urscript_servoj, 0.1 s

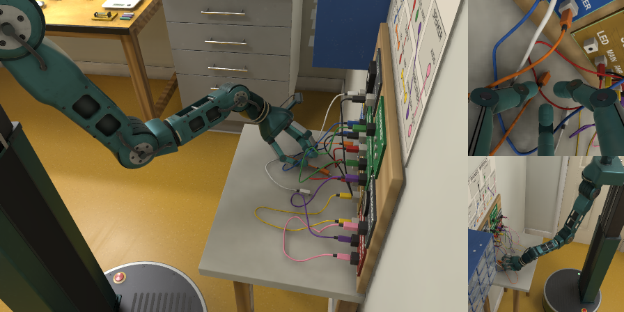R joints -37 16 80 -21 -53 120, 571 186 39, 70 -48 -53, -27 -86 43, 23, tips 0 -20 152, 16 9 152, -17 10 152. Torso joints 703. Camera 447 -539 746, -6 72 -69, 100 3 -6
servoj([-0.6515, 0.2746, 1.3991, -0.3659, -0.9223, 2.0924])
rq_move(216)
set_thumb([0.000, -0.020, 0.152])
set_index([0.016, 0.009, 0.152])
set_middle([-0.017, 0.010, 0.152])
set_torso([0.703])

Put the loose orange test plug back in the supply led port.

servoj([-0.5933, 0.2556, 1.4467, -0.2521, -0.9138, 1.9426])
rq_move(217)
set_middle([-0.016, 0.010, 0.152])
